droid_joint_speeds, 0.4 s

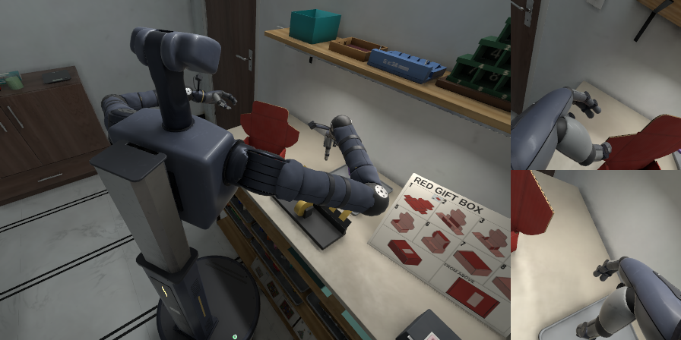R joints 48 60 -44 102 59 -68 22, 577 -327 145, -1 -2 -100, 98 19 -1, 82, tips 15 -1 124, 24 95 125, 6 96 125, -10 40 66, -22 39 59. L joints 65 60 -73 93 115 -21 34, 629 184 223, 8 -89 -44, -100 -8 0, 49, tips 15 -14 124, 24 -79 125, 6 -79 125, -10 -40 66, -22 -39 59. Torso joints 709. Base. Camera -355 -392 807, 68 30 -67, 42 -91 2

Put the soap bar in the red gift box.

[0.13, -0.12, 0.01, -0.99, 0.46, 0.29, -1.01, 0.15, 0.000, 0.000, 0.000, 0.000, 0.000, 0.000, 0.000, 0.000, 0.000, 0.000, 0.000, 0.000, 0.000, 0.000, 0.000, -0.01, 0.00, 0.01, -0.01, 0.01, 0.00, -0.02, 0.49, 0.000, 0.000, 0.000, 0.000, 0.000, 0.000, 0.000, 0.000, 0.000, 0.000, 0.000, 0.000, 0.000, 0.000, 0.000, 0.004, 0.000, 0.000, 0.000]
